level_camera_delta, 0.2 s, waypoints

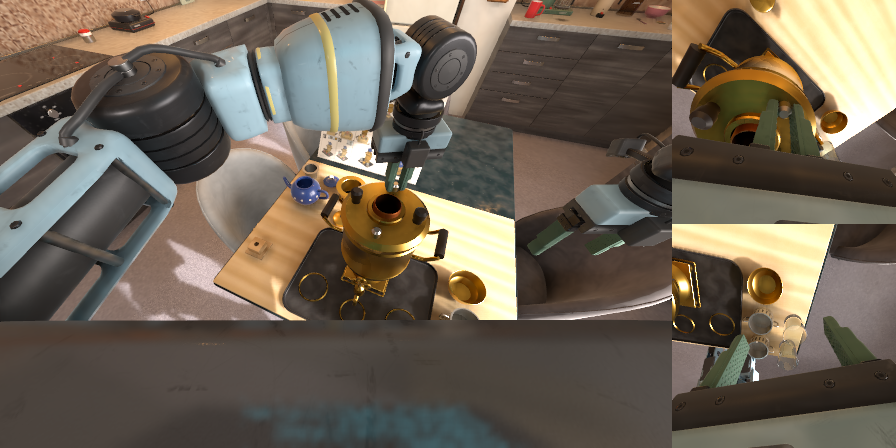R 383 324 185, 0 100 0, 100 0 0, 88. L 118 313 322, 0 100 1, 99 0 11, 16. Base. Head 0 54. Camera 1376, 0 81 58, 100 0 0

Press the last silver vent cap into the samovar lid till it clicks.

R500500500 L500502500500500500484 B500500500
